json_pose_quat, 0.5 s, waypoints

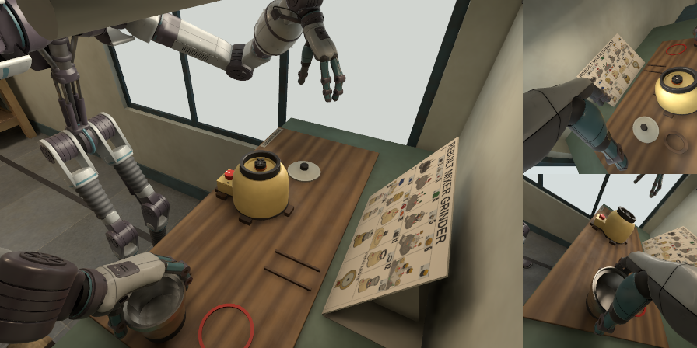R 689 -374 87, -1 0 -100, 17 99 0, 113, tips 21 -2 155, 30 136 148, 5 126 154. L 739 305 290, -1 0 -100, -87 49 1, 119, tips 22 14 152, 33 -128 154, 9 -130 154. Base. Camera 1026 -508 629, -40 67 -62, 87 50 -2
{"right": {"position": [0.689, -0.374, 0.087], "rotation": [0.003, -0.085, -0.996, 0.002], "gripper": 0.113, "thumb": [0.021, -0.002, 0.155], "index": [0.030, 0.136, 0.148], "middle": [0.005, 0.126, 0.154]}, "left": {"position": [0.739, 0.305, 0.290], "rotation": [0.005, 0.505, -0.863, -0.003], "gripper": 0.119, "thumb": [0.022, 0.014, 0.152], "index": [0.033, -0.128, 0.154], "middle": [0.009, -0.130, 0.154]}, "base": [0.000, 0.000, 0.000]}

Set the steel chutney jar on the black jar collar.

{"right": {"position": [0.689, -0.374, 0.108], "rotation": [0.002, -0.084, -0.996, 0.002], "gripper": 0.094, "thumb": [0.024, 0.045, 0.154], "index": [0.029, 0.107, 0.155], "middle": [0.006, 0.106, 0.155]}, "left": {"position": [0.739, 0.304, 0.291], "thumb": [0.021, 0.014, 0.152], "index": [0.034, -0.131, 0.153], "middle": [0.009, -0.131, 0.154]}, "base": [0.000, -0.001, -0.001]}
